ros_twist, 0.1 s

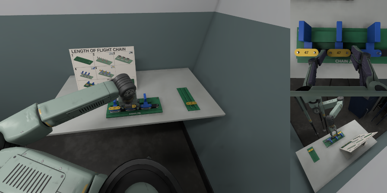R 641 48 52, 37 2 -93, 5 -100 0, 73. Base. Camera 237 -7 530, 70 -6 -71, -8 -100 0

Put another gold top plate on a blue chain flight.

twist: {linear: {x: 0.000, y: 0.000, z: 0.000}, angular: {x: 0.00, y: 0.00, z: 0.00}}
gripper: {position: 0.077}
cmd_vel: {linear: {x: 0.000, y: 0.000}, angular: {z: 0.00}}
